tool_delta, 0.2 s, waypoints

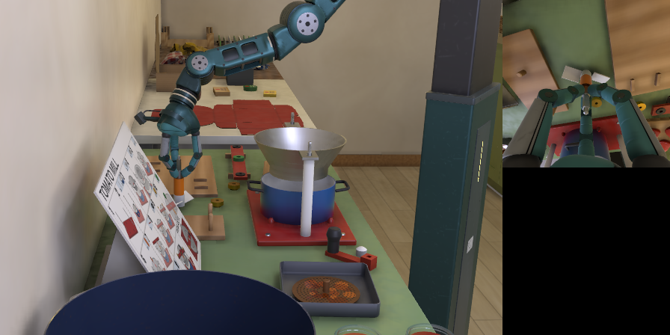R -157 503 1591, 0 100 0, 64 0 77, 8, tips 0 -12 152, 10 6 152, -11 6 152. Base. Camera 1356, 1 30 96, 100 -2 0

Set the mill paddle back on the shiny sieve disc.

R496501458500500499492t500509496i488493493m511494494 B500500500
